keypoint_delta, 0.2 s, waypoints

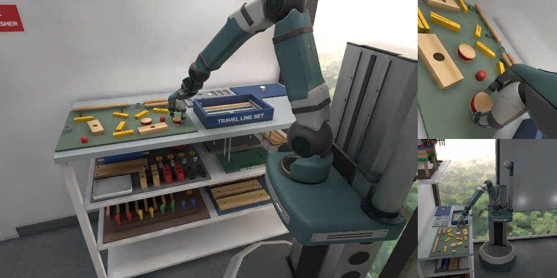R -124 430 942, 0 100 0, -73 0 68, 24, tips 15 20 124, 15 74 125, 7 44 68. Base. Camera 460, 0 49 87, 100 -1 0

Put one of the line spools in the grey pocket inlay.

R500494500489500510511500490t500510499i501490498m500500498 B500500500
